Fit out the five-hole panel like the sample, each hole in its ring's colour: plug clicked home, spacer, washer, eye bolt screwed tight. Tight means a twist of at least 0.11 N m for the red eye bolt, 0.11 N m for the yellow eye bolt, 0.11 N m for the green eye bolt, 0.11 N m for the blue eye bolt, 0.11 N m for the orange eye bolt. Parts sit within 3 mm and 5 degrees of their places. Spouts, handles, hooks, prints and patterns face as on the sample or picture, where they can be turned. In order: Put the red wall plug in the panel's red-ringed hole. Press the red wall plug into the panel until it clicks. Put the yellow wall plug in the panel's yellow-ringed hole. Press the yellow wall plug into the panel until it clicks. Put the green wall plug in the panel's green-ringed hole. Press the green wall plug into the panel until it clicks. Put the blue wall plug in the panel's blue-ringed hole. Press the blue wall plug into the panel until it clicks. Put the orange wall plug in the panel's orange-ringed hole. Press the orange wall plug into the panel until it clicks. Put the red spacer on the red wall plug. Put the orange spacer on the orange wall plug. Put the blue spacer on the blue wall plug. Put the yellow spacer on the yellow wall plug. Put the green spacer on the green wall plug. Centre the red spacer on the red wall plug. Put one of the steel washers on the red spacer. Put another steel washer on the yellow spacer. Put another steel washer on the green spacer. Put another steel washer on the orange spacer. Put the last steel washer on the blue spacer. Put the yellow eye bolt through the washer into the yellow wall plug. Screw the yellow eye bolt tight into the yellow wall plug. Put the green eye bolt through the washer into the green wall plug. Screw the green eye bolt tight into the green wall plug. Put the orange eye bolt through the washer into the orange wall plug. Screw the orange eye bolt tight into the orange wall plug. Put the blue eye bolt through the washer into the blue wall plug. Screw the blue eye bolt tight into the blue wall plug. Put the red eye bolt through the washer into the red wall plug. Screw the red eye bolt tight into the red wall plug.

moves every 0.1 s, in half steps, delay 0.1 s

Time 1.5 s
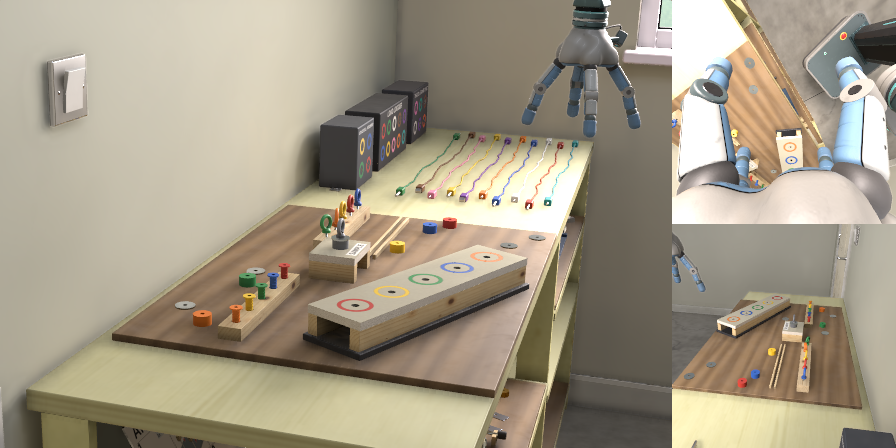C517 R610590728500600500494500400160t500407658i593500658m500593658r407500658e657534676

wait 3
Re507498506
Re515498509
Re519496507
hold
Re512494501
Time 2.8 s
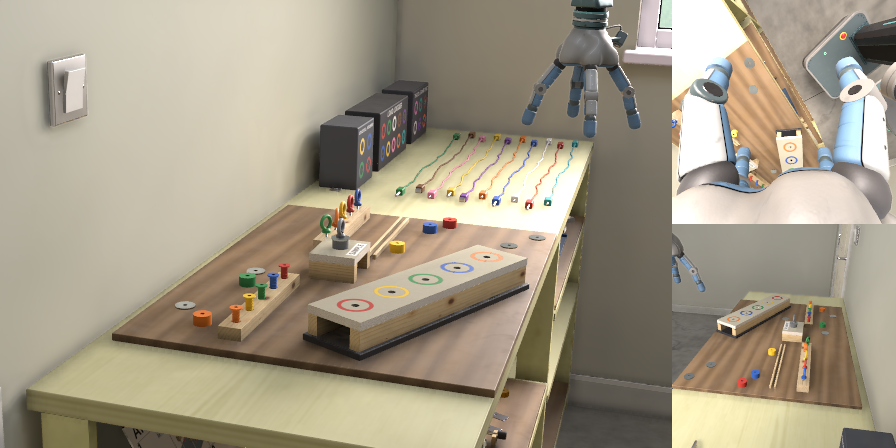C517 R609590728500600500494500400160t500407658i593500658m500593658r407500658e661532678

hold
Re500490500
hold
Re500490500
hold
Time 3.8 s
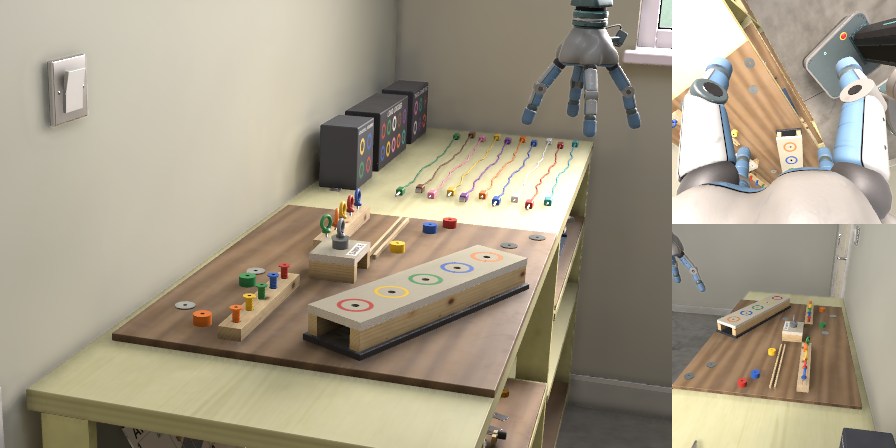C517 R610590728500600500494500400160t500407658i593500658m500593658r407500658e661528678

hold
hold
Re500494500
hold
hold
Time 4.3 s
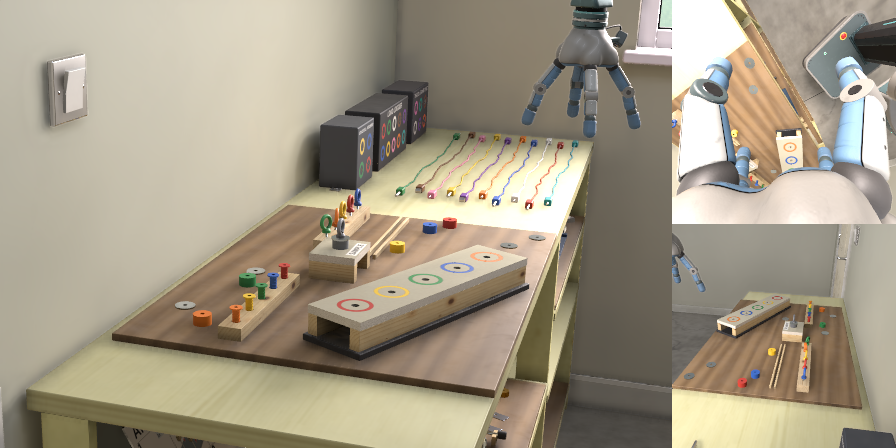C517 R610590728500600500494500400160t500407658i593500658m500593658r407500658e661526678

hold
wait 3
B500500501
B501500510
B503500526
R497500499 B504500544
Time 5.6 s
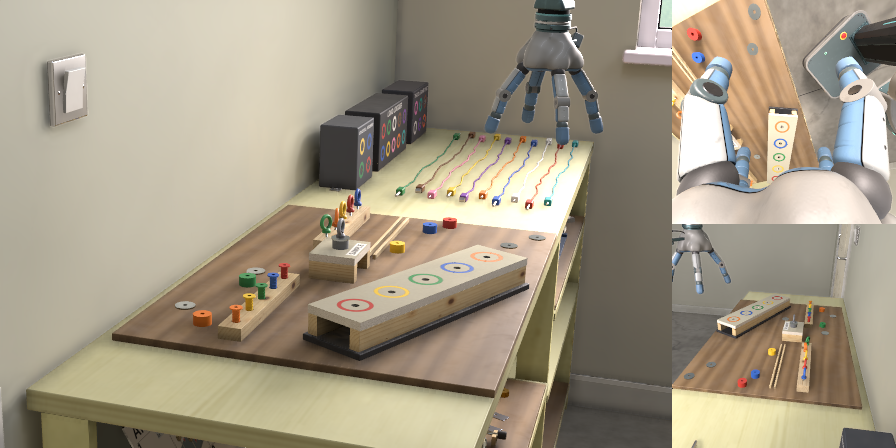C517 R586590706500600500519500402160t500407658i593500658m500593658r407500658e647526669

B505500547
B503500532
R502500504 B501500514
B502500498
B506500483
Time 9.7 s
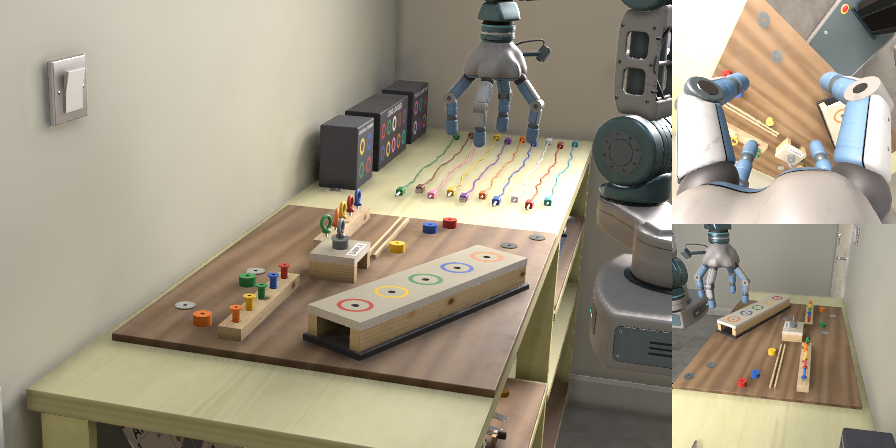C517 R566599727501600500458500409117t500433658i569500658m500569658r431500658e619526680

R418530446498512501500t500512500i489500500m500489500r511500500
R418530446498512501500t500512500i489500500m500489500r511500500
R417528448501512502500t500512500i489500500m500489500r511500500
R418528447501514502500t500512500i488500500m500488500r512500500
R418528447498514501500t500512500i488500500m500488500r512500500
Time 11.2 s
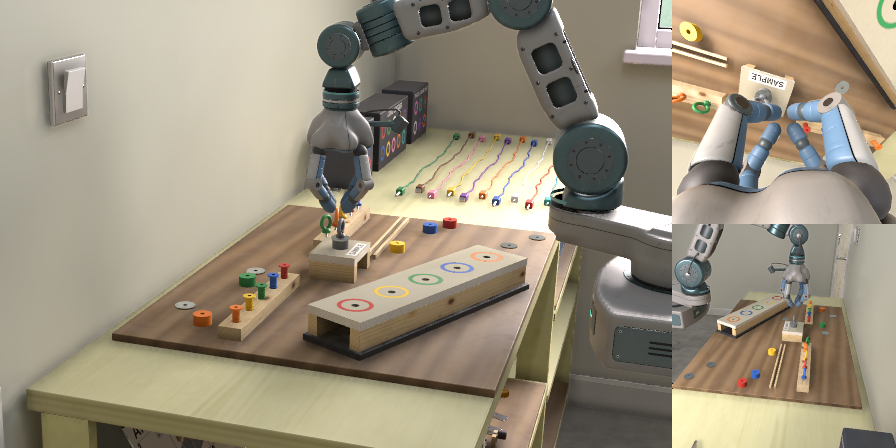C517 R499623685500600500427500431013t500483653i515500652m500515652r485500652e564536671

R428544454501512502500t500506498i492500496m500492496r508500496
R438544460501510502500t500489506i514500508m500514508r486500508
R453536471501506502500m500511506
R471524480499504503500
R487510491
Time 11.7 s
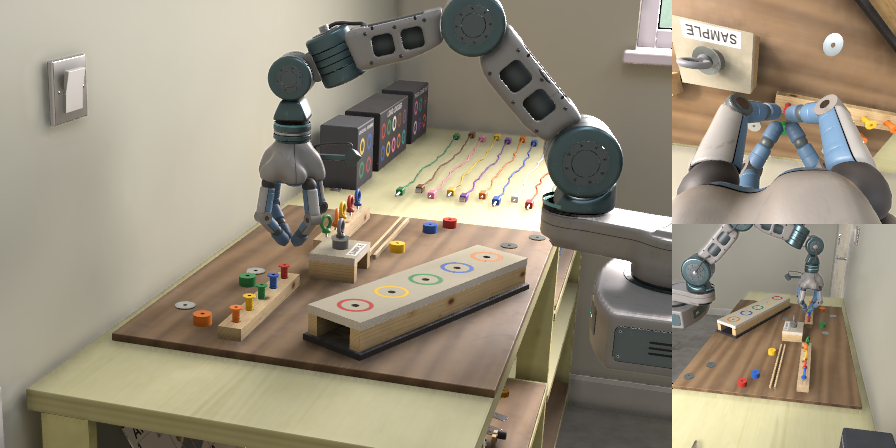C517 R482633674501600500422501438026t500477657i521500656m500521656r479500656e550545666

hold
R501500502500500500500
hold
hold
R500510500
R501522502
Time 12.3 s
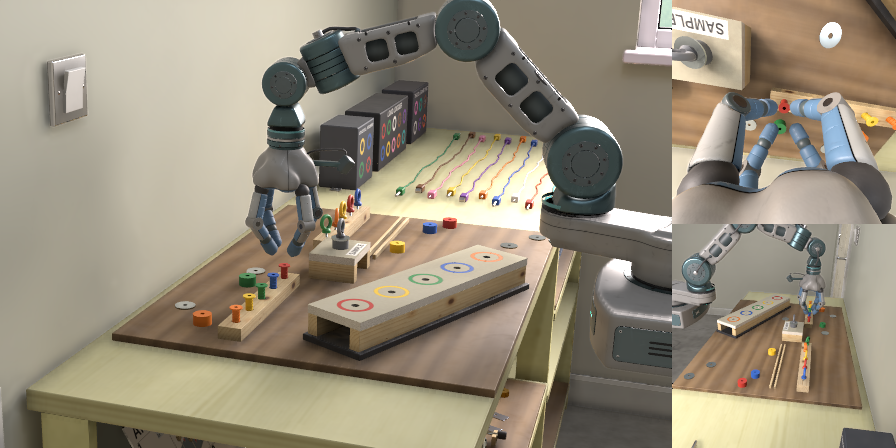C517 R482635673500600500421500438030t500475657i524500657m500524657r476500658e549546666

R501534502
R501536502
R500530500
R500520500
R502510499
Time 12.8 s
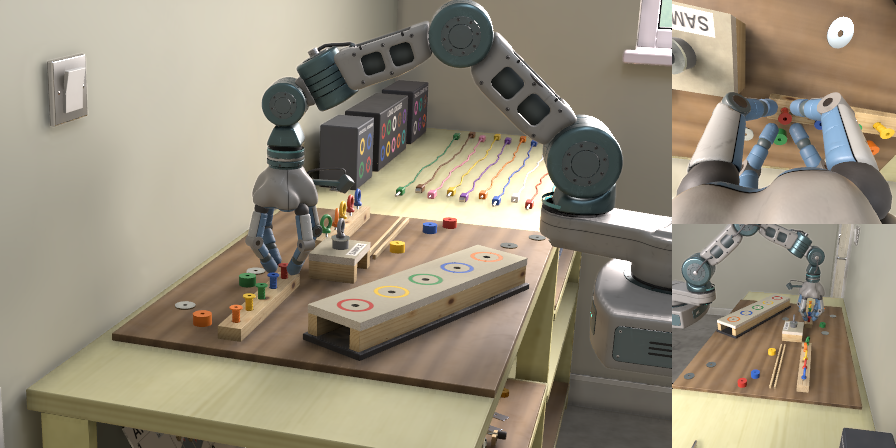C517 R482643674500600500421500438030t500475657i524500657m500525657r476500658e547548667

hold
hold
Rt500505500i495500500m500496500r505500500
hold
Rt500505500i495500500m500495500r505500500
Rt500505500i495500500m500495500r505500500
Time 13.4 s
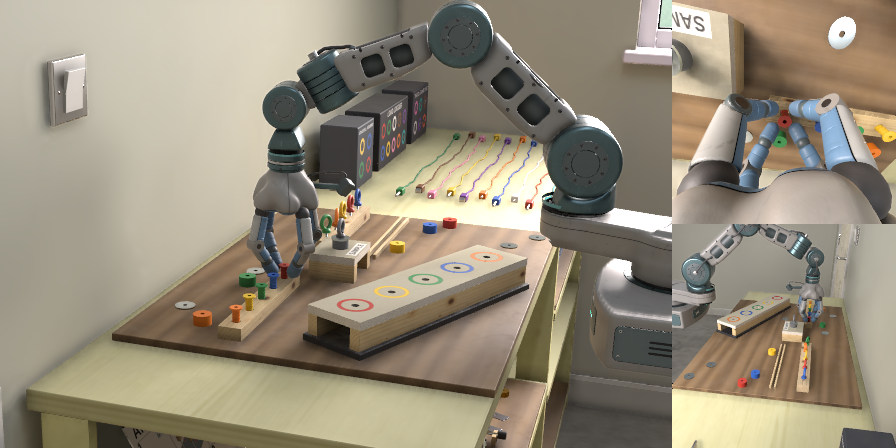C517 R482643674500600500421500438024t500479657i521500658m500522657r479500658e547548667

Rt500505500i495500500m500495500r505500500
Rt500505500i495500500m500495500r505500500
Rt500505500i495500500m500495500r505500500
Rt500502499i497500499m500497499r503500499
Rt500505497i491500495m500492495r509500495
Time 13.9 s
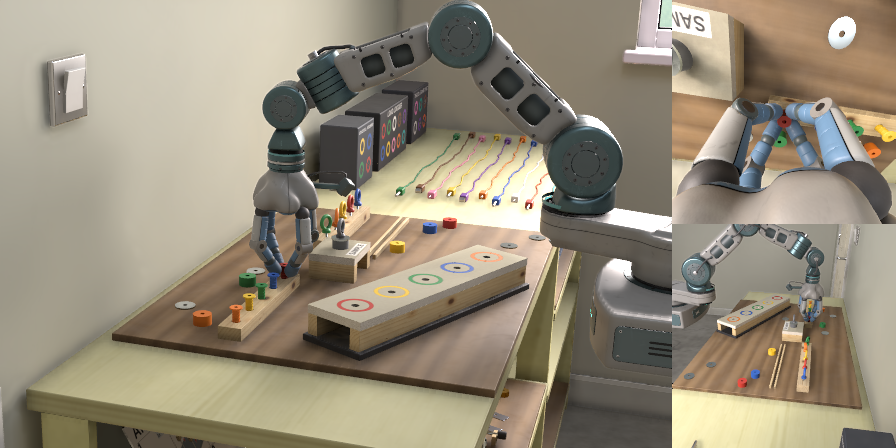C517 R482643674500600500421500438013t500485658i516500658m500517658r484500658e547548667

Rt500508495i486500492m500486492r514500492
Rt500509495i486500492m500486492r514500492
Rt500507496m500489494
Rt500506497
hold
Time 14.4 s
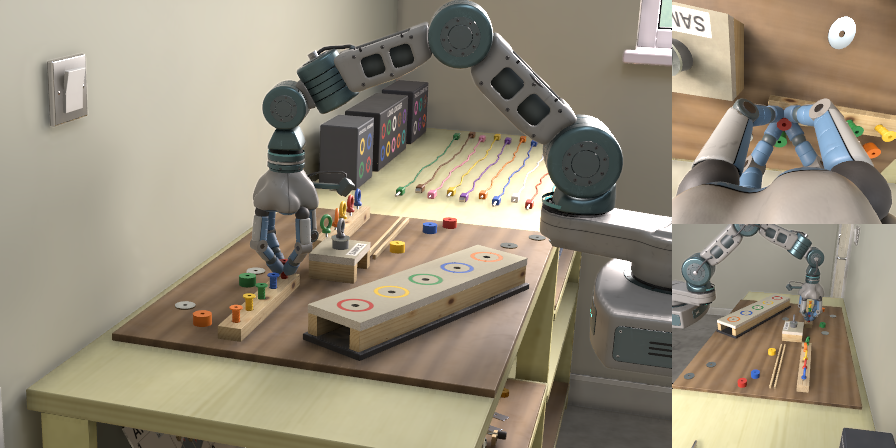C517 R482643674500600500421500438006t500488656i512500656m500513656r488500656e547548667

hold
R500492500
R500482500
R502470499
R504462494
R511460477
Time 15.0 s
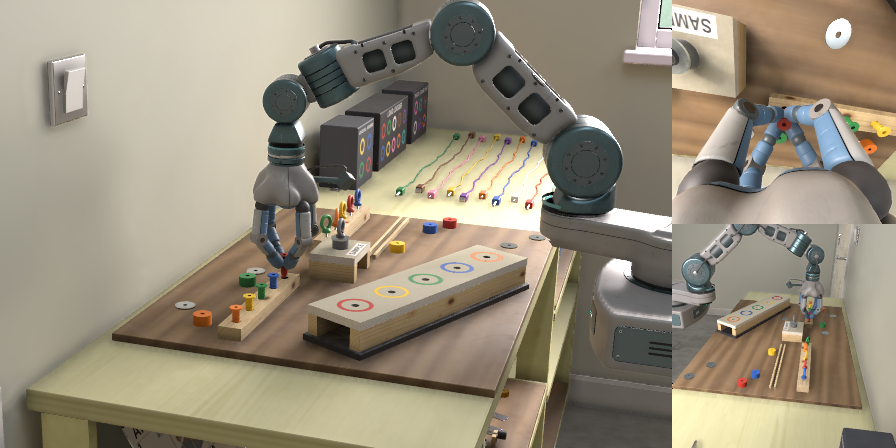C517 R482639673500600500421500438006t500488656i512500656m500513655r488500656e549546666

R522464457
R532472437
R541478422
R544482414
R546484413e535478471
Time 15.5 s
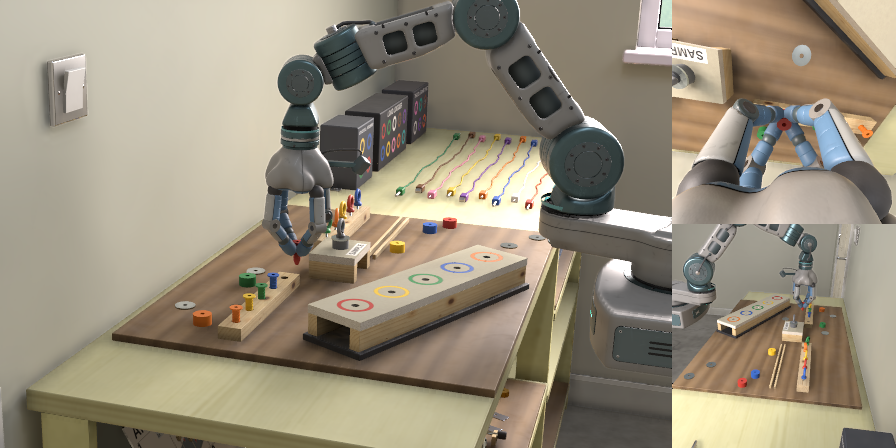C517 R490631658499600500421500438006t500488656i512500656m500513655r488500656e558538658

R546484413
R546482415
R546482413
R544484414
R542484419
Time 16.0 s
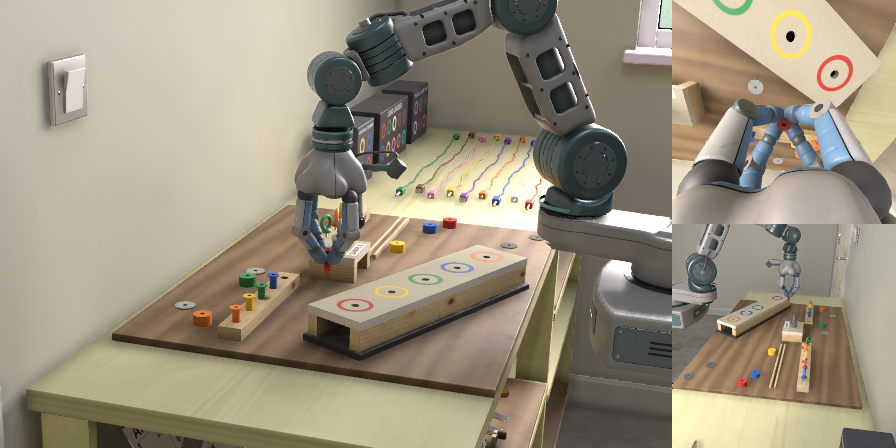C517 R502626634499600500421500438006t500488656i512500656m500513655r488500656e567532650

R539484427
R529488445
R517494466
R509498485
hold
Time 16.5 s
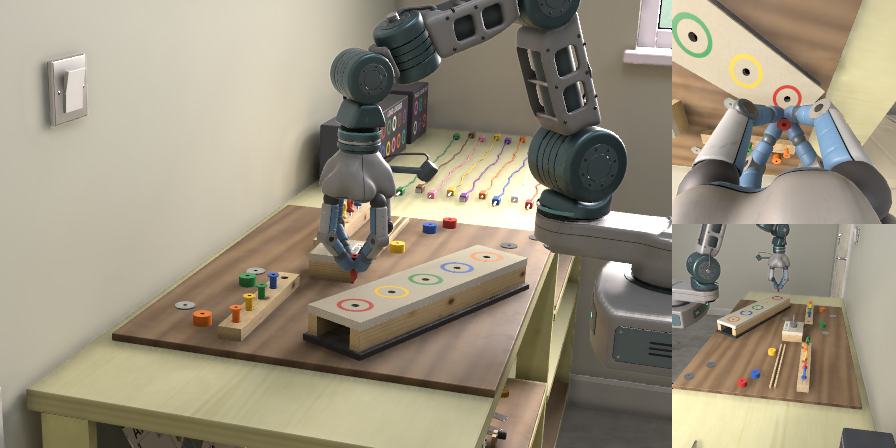C517 R509623619500600500421500438006t500488656i512500656m500513655r488500656e571531646

hold
R498500501
R498502501
R500510500
R502522499
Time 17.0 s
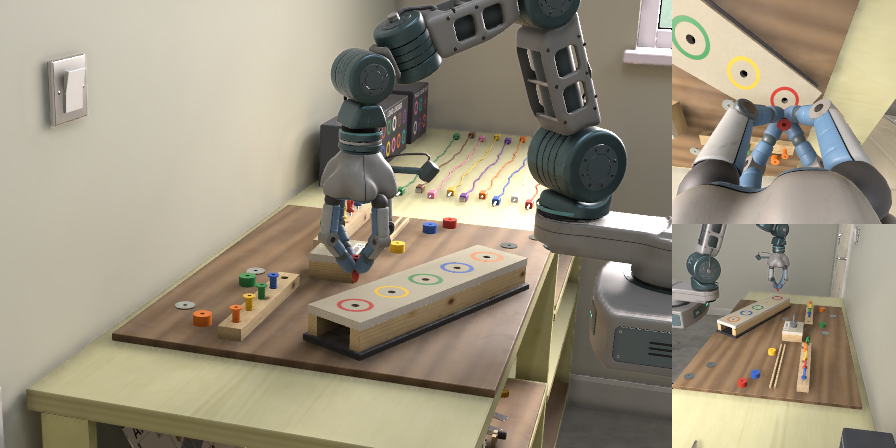C517 R509623619500600500421500438006t500488656i512500656m500513655r488500656e571531645

R502532499
R500538500
R501536502
R501532502
R500524500
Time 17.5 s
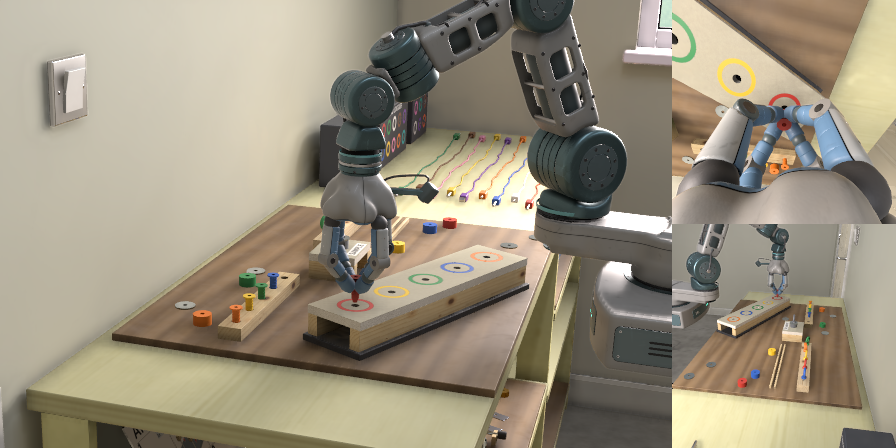C517 R510632619500600500421500438006t500488656i512500656m500513655r488500656e567532644

R500518500t500504497i491500495m500493496r509500495
R500510500t500501500i497500499m500497499r503500499
Rt500499500i501500500m500501500r499500500
Rt500497500i503500500m500503500r497500500
Rt500495500i505500500m500505500r495500500
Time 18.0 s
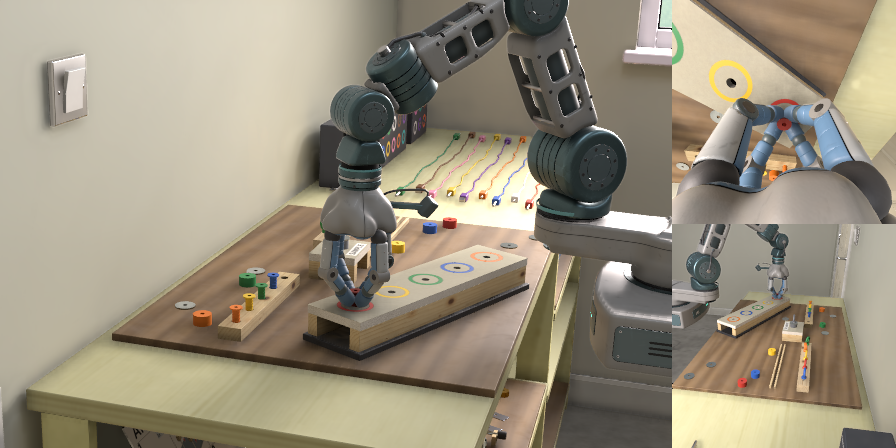C517 R510636619500600500421500438009t500486656i514500656m500514656r486500657e566533644

Rt500490500i510500500m500510500r490500500
Rt500491501i509500501m500508501r491500501
Rt500494501
hold
Rt500499501m500501501
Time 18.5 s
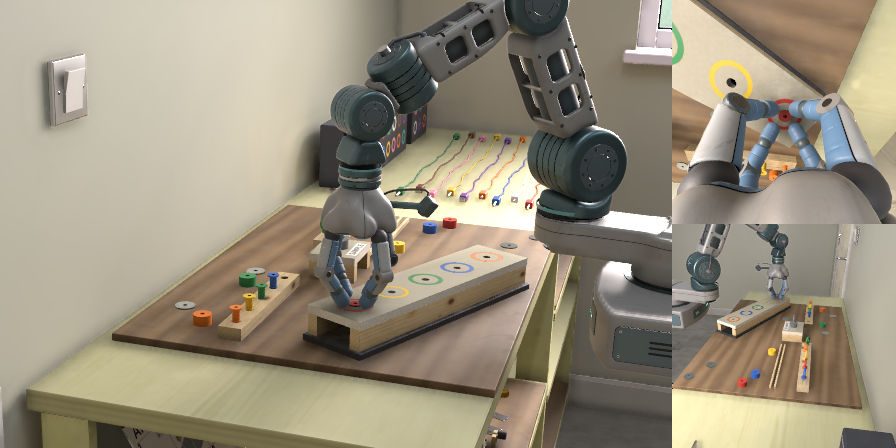C517 R510636619500600500421500438028t500476657i523500657m500523656r477500657e566533644

Rm500501501
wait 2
R500498500t500505500i496500500m500495500r504500500
R500496500
R500492500t500505500m500495500r504500500
R500492500t500505500i496500500m500495500r504500500
R500492500t500505500i496500500m500495500r504500500
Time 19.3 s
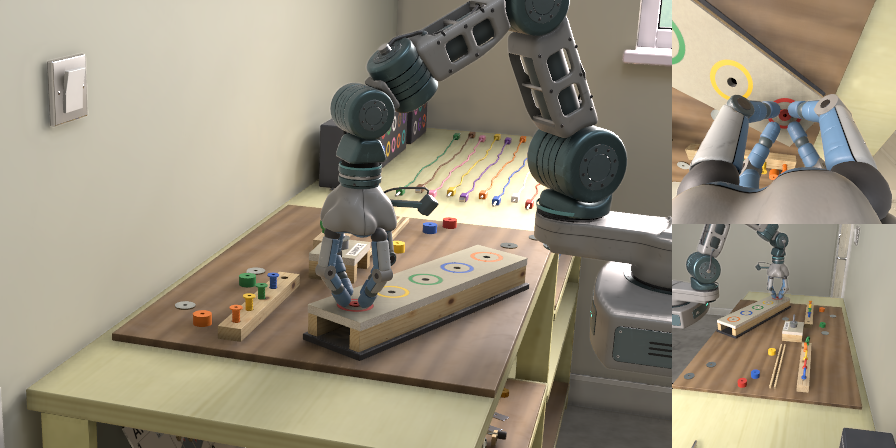C517 R510634619500600500421500438020t500481657i520500657m500520657r480500657e567533644

Rt500505500i496500500m500495500r504500500
Rt500505500i496500500m500495500r504500500
Rt500505500i496500500m500495500r504500500
Rt500505500i496500500m500495500r504500500
R500502500t500505500i496500500m500495500r504500500
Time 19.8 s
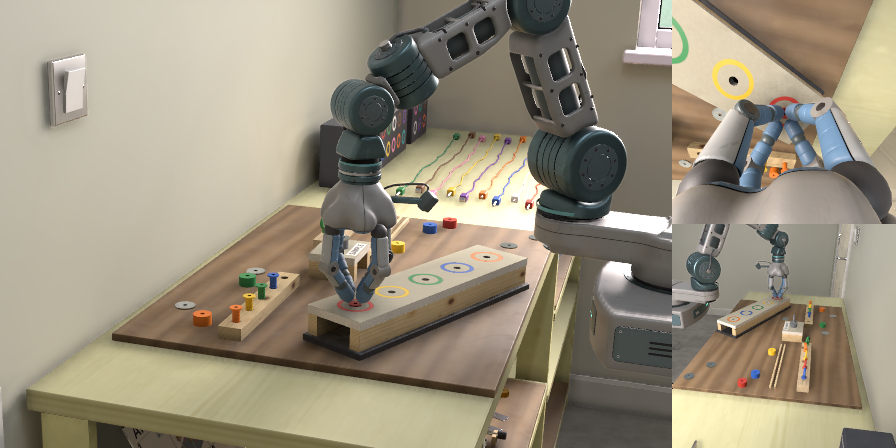C517 R510634619500600500421500438006t500488658i515500657m500513658r485500657e567532644

R500504500t500505500i496500500m500495500r505500500
R500508500t500505500i495500500m500494500r505500500
R500512500t500504499i494500500m500495499r506500500
R501516502i493500499r507500499
R501522502t500509495i488500494m500487493r512500494
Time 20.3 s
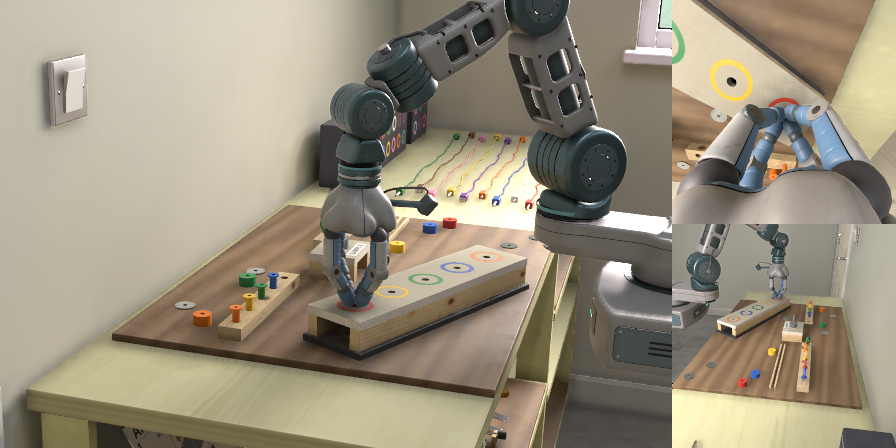C517 R509635619500600500421500438000t500491659i513500659m500510659r487500659e566533644

R501528502t500522486i469500478m500468478r531500478
R501532502t500533475i455500460m500454459r545500459
R500534500t500537471i452500454m500451452r548500453
hold
Rr547500455
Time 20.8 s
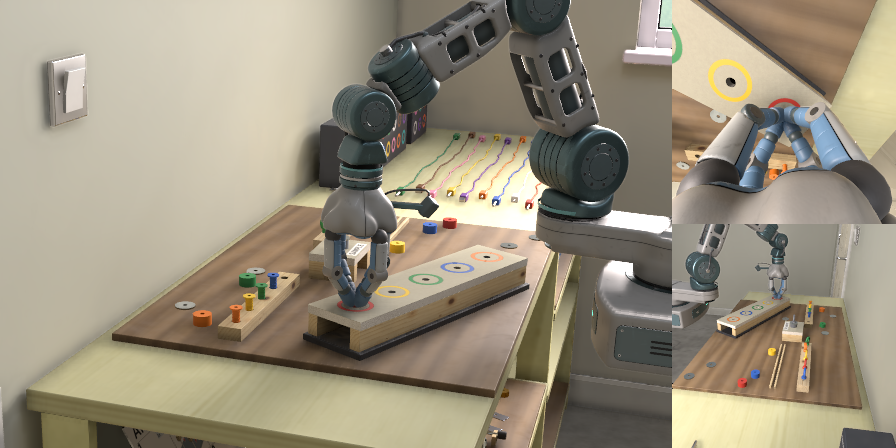C517 R510636619499600500421499438000t500492658i510500658m500508658r490500658e566533644

hold
hold
R499524498t500535472i454500456m500452453r546500456
R496512500t500525481i465500470m500463468r535500470
R483498506t500502494i491500491m500491490r509500491
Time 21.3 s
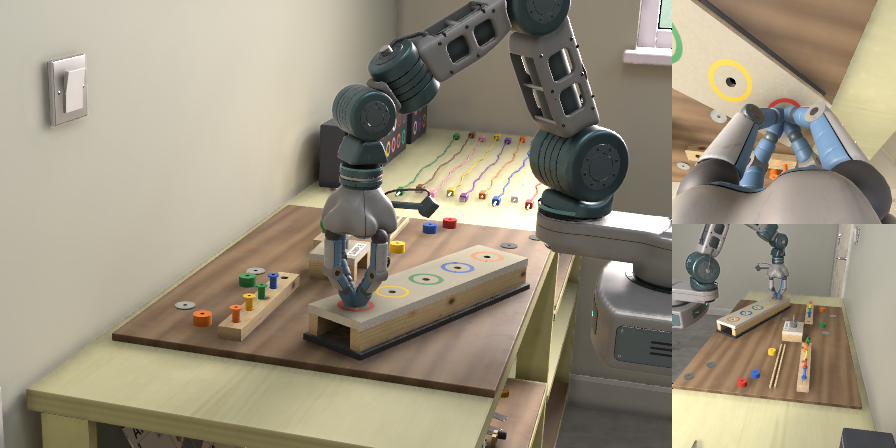C517 R510636619499600500421499438000t500492658i510500658m500508658r490500658e566533644

R463484515t500485499i512500499m500514499r487500499
R431480527t500484500i514500500m500517500r485500500
R413488540
R403498543
R399504544
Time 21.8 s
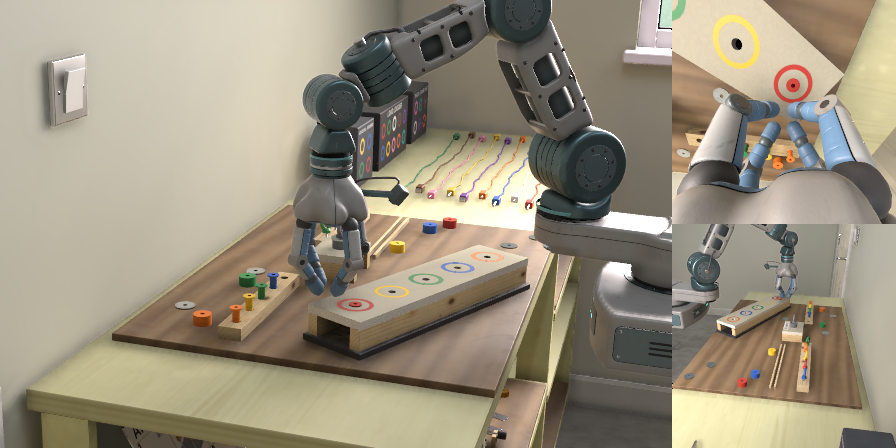C517 R494633626500600500421500438028t500476657i523500657m500523657r477500657e555538644

R401508543
R410508539
R432504529
R455502516
R479502507
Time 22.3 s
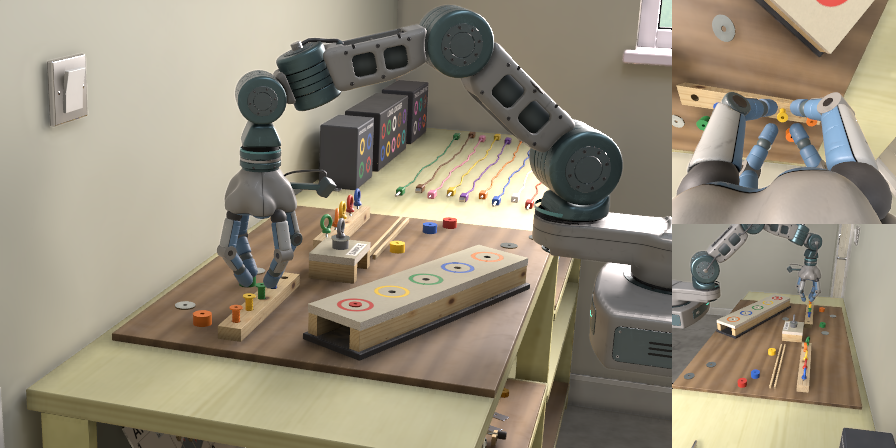C517 R472634636501600500421500438031t500475657i525500657m500525657r475500657e540551645

R494502501
hold
hold
R500510500
R500520500
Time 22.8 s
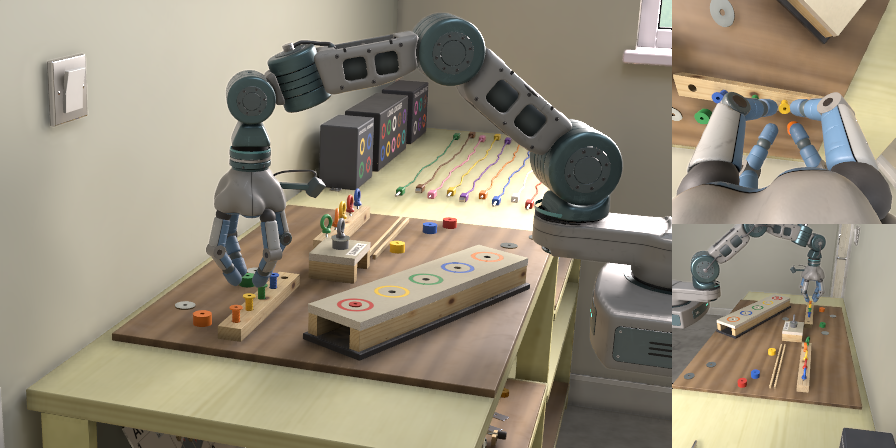C517 R470634636500600500421500438031t500475657i525500657m500525657r475500657e540551645

R500532500
R500538500
R500532500
R500522500
hold
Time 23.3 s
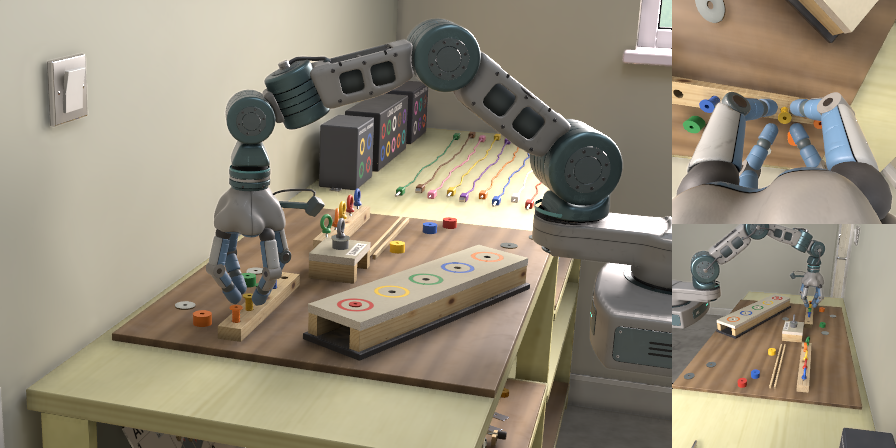C517 R470643636500600500421500438031t500475657i525500657m500525657r475500657e538554645

hold
hold
Rt500505500i495500500m500495500r505500500
hold
Ri495500500m500495500
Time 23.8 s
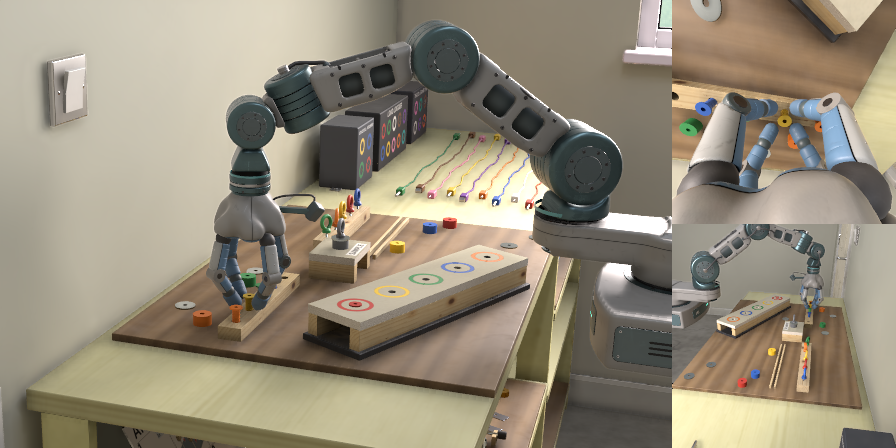C517 R470643636500600500421500438025t500478657i522500658m500522658r478500657e538554645

Rt500505500i495500500m500495500r505500500
Rt500505500i495500500m500495500r505500500
Rt500505500i495500500m500495500r505500500
Rt500505500i495500500m500495500r505500500
Rt500501499i498500499m500498499r502500499
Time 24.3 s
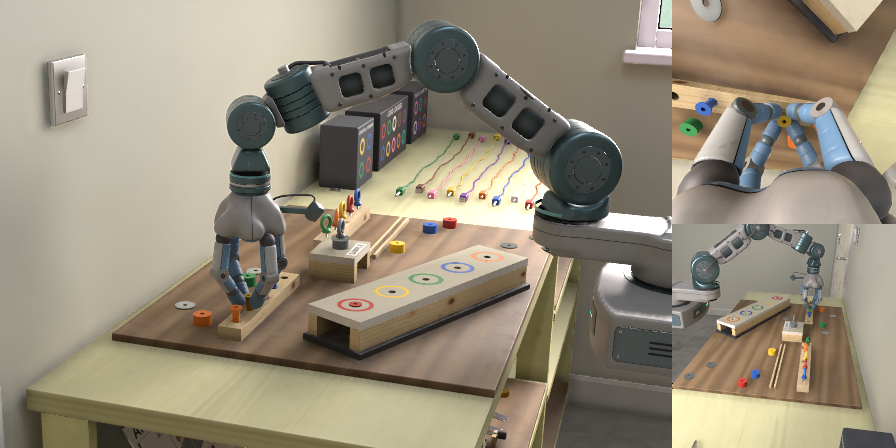C517 R470643636500600500421500438014t500484658i516500658m500517658r483500658e538554645

Rt500504497i493500496m500492496r507500496
Rt500507496i488500493m500487493r513500493
Rt500510495i485500492m500485492r515500492
Rt500507496
Ri489500494r511500494
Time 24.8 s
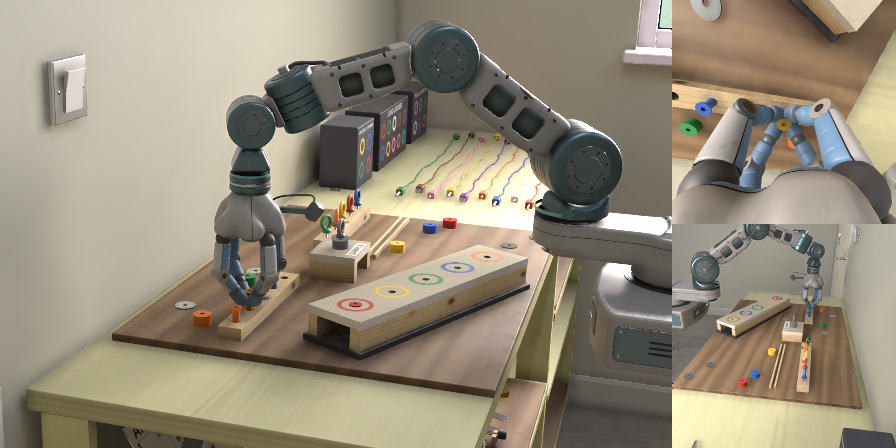C517 R470643636500600500421500438006t500487656i512500656m500513656r487500656e538554645

Rt500506497
hold
hold
R500492500
R500482500
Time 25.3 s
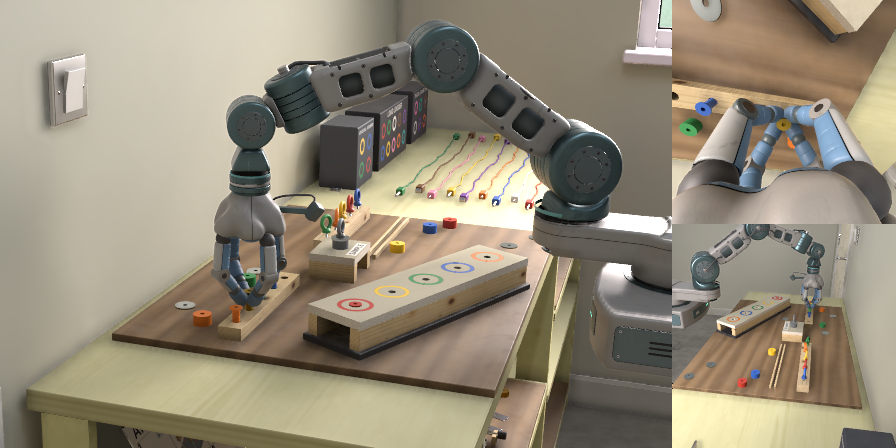C517 R470643636500600500421500438006t500487655i512500656m500513656r487500656e538554645

R504470500
R511460499
R530458499
R553464500
R574470499
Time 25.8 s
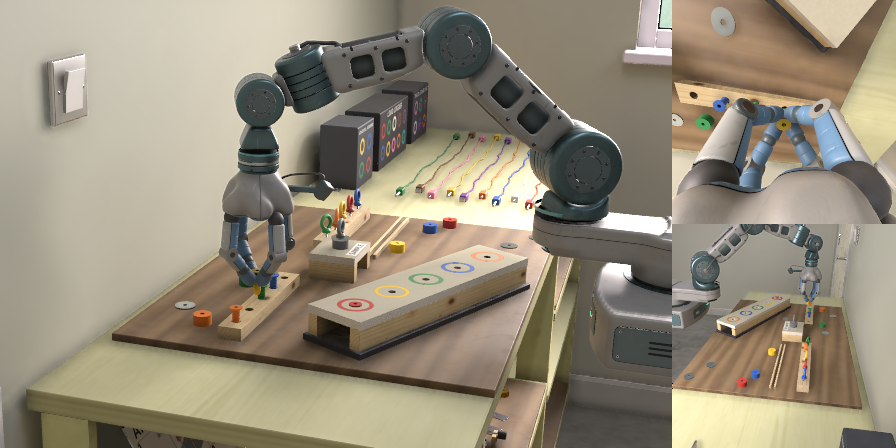C517 R479632636499600500421499438006t500487655i512500656m500513656r487500656e545546646

R591476497
R600478498e579450523
R602478497e582456526
R600480498
R599480496
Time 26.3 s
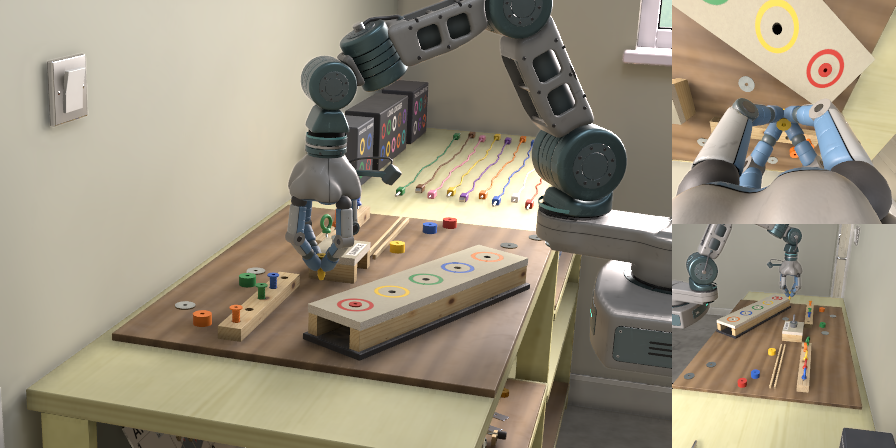C517 R503627635499600500421499438006t500487655i512500656m500513656r487500656e567532651

R596480498
R590482498
R565488498
R540492497
R519496498
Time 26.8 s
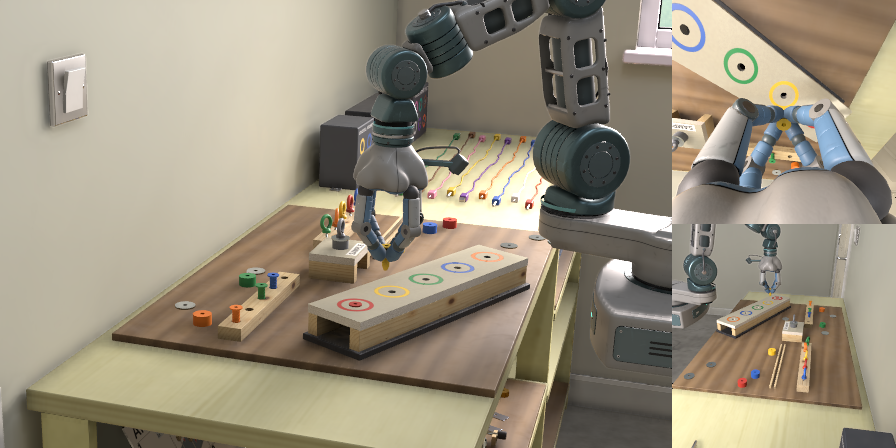C517 R522623634499600500421499438006t500487655i512500656m500512656r487500656e585527656

hold
hold
hold
R500510500
R502522499
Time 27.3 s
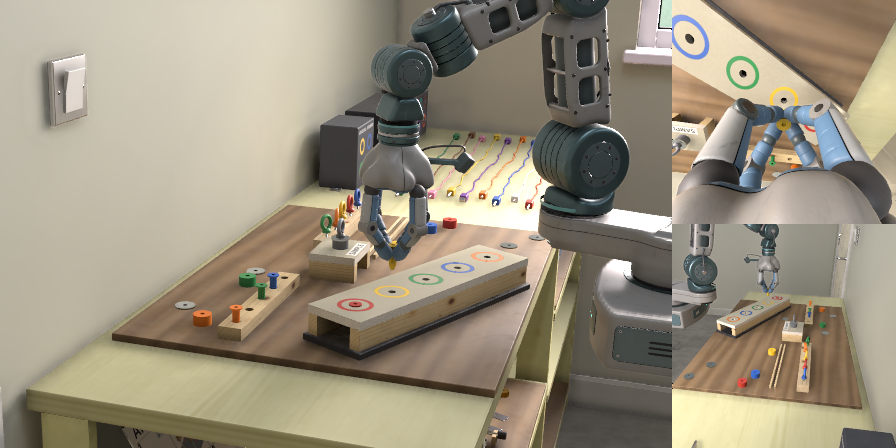C517 R523624634500600500421500438006t500487655i512500656m500512656r487500656e584527656

R502534499
R500538500
R500536500
R500532500500500500500
R500524500
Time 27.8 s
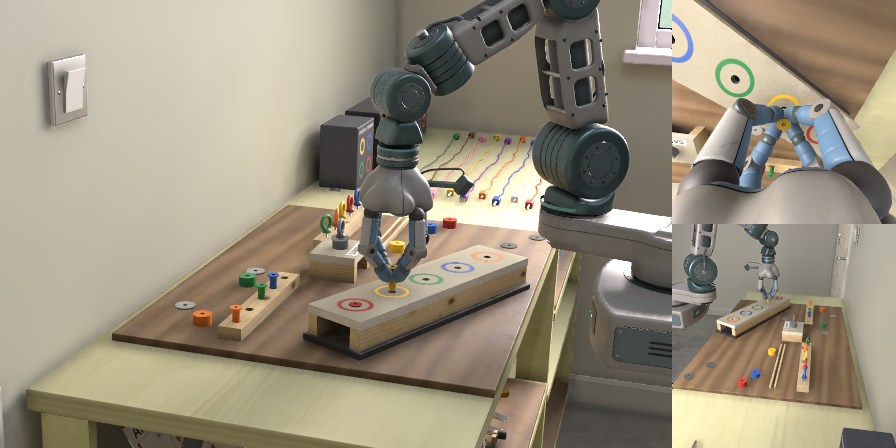C517 R523633634500600500421500438006t500487655i512500656m500512656r487500656e580528655

R501518502t500505498i492500496m500492496r508500496
Rt500502500i497500499m500497499r503500499
R500502500t500499500i501500500m500501500r499500500
Rt500497500i503500500m500503500r497500500
Rt500495500i505500500m500505500r495500500
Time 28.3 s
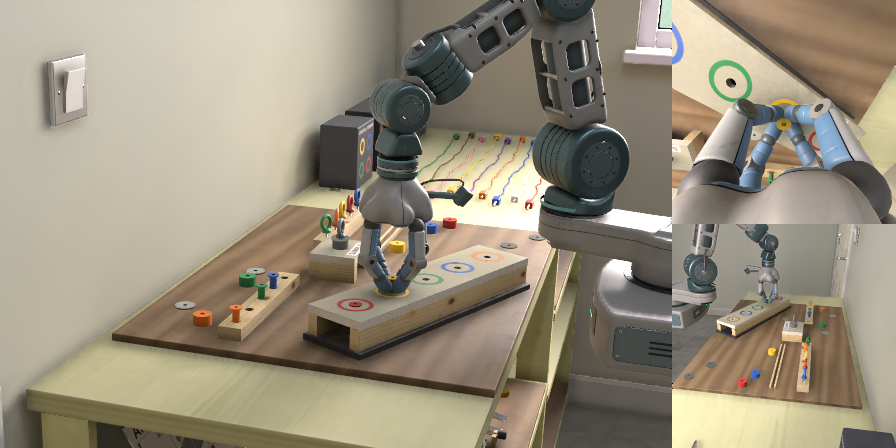C517 R524636634500600500421500438010t500486656i514500656m500514656r485500656e579529654

Rt500490500i510500500m500510500r490500500
Rt500492501i509500501m500509501r492500501
Rt500494501r494500501
hold
hold
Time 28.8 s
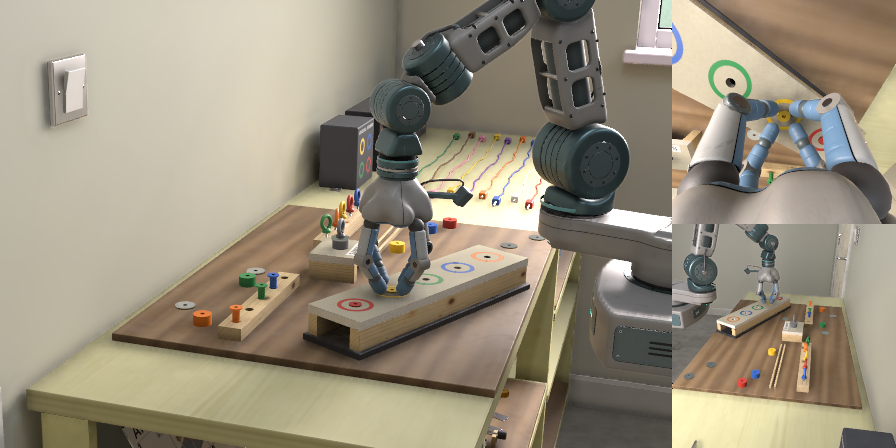C517 R524636634500600500421500438029t500476657i523500657m500524657r477500657e579529654

hold
R500498500t500504500i496500500m500496500r504500500
R500496500
R500492500t500504500
R501492502t500504500i496500500m500496500r504500500
R501492502t500504500i496500500m500496500r504500500
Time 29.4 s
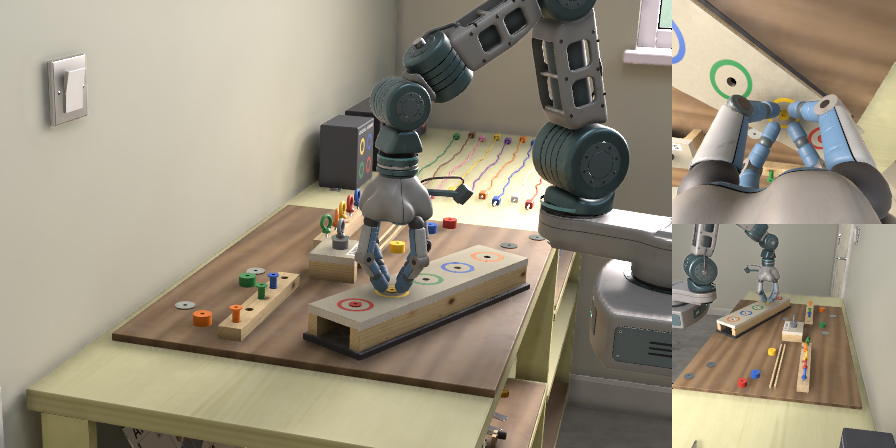C517 R524634634500600500421500438021t500481657i520500657m500520657r480500657e580528654

Rt500504500m500496500r504500500
R498498501t500504500i496500500m500496500r504500500
Rt500504500i496500500m500496500r504500500
R500502500t500504500m500496500r504500500
Rt500504500i496500500m500496500r504500500
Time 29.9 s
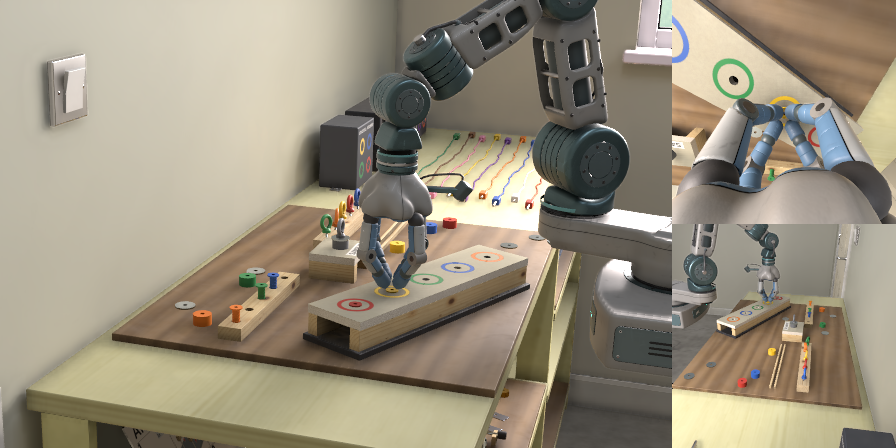C517 R523634634500600500421500438009t500487657i514500657m500514657r486500657e580528655

R500504500t500504500i496500500m500496500r504500500
R500508500t500505500i496500500m500496500r504500500
R500512500t500505500i495500500m500495500r505500500
R500516500t500506500i494500500m500494500r506500500
R500518500t500505499i494500499m500494499r507500499
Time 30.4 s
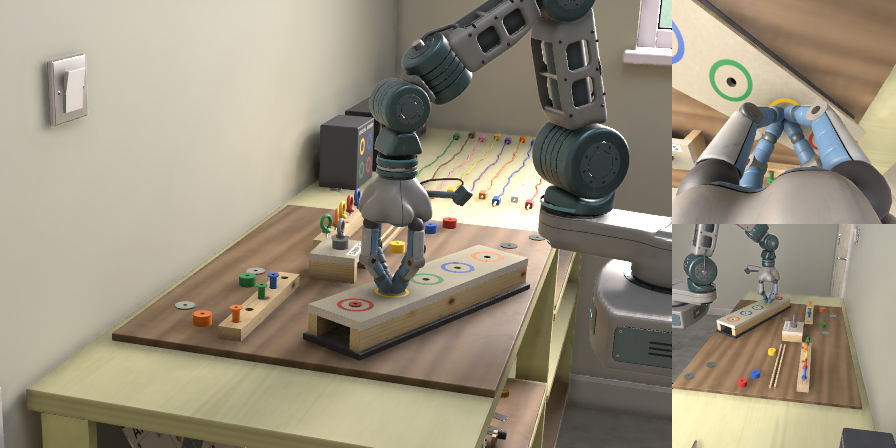C517 R523635634500600500421500438003t500490659i512500659m500511659r488500659e579529654

R500526500t500516491i479500487m500479487r522500487
R500532500t500529480i461500469m500461469r540500469
R500536500t500538470i450500452m500450452r550500451
Rt500536471m500452453
Rr548500453
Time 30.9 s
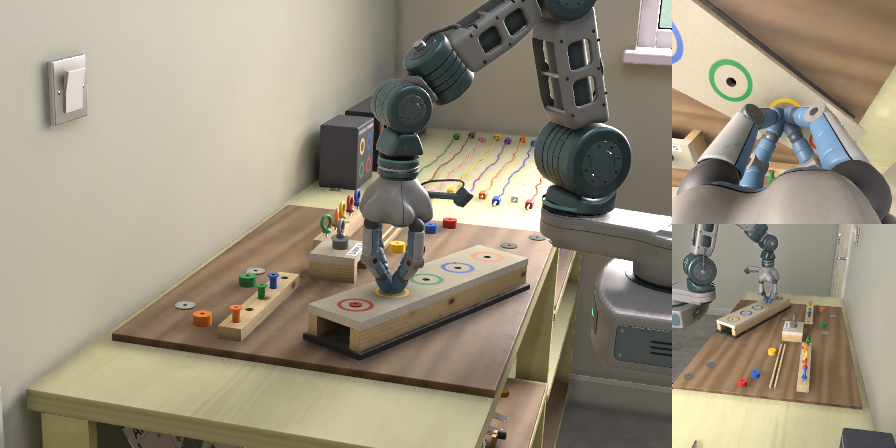C517 R523636634499600500421499438000t500492658i510500658m500509658r491500658e578529654

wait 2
R500524500t500535472i453500454m500453454r547500454
R498514501t500524481i464500469m500464469r536500469
R486498504t500502494i491500490m500491490r509500490
R468486508t500485499i513500499m500513499r487500499
R436480519t500484500i515500500m500516500r485500500
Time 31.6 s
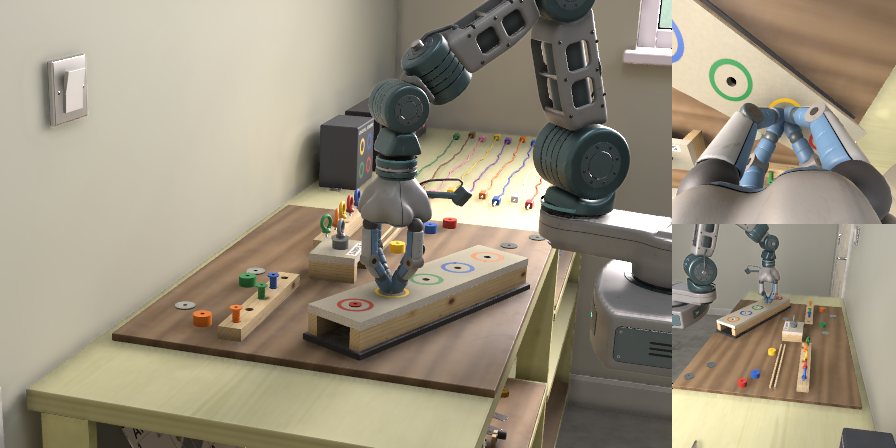C517 R522635635501600500422501438000t500490656i512500657m500509656r490500657e577529654

R417488525t500486502
R404496527
R398502527
R397504530i501500500
R399506529
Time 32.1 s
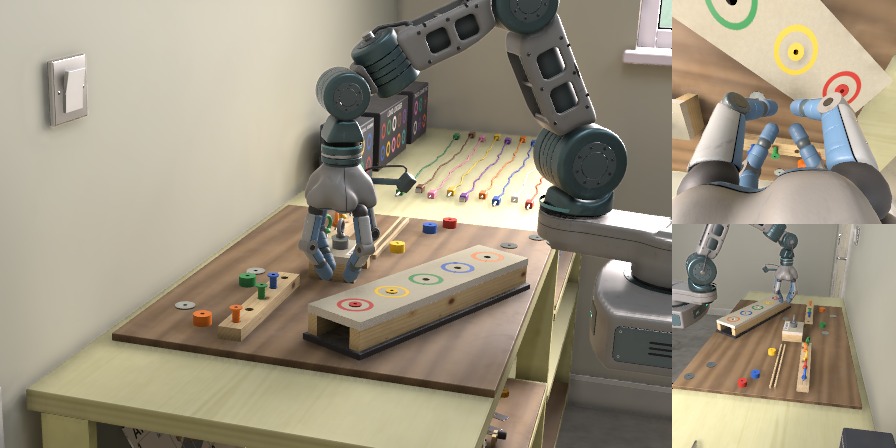C517 R498633642501600500421501438030t500475657i525500657m500525657r476500657e559537653

R403506527
R411506526
R433504518
R458502509
R479500503
